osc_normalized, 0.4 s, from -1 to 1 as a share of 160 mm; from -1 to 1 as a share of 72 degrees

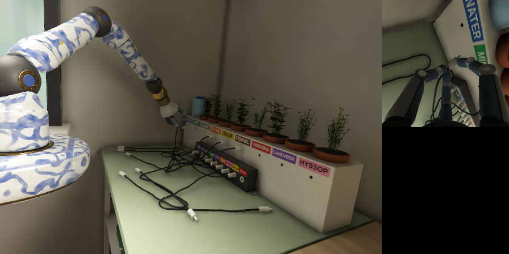R 643 323 128, 59 14 -79, 56 -78 27, 18, tips 0 -5 146, 31 17 147, -8 7 147. Base. Camera 214 -676 321, 44 88 -17, 90 -43 8

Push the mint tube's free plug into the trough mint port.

[0.082, -0.118, 0.012, 0.000, -0.009, -0.087, 0.96, 0.000, 0.000, 0.000, 0.000, 0.000, 0.000, 0.000, 0.000, 0.000, 0.000, 0.000, 0.000]
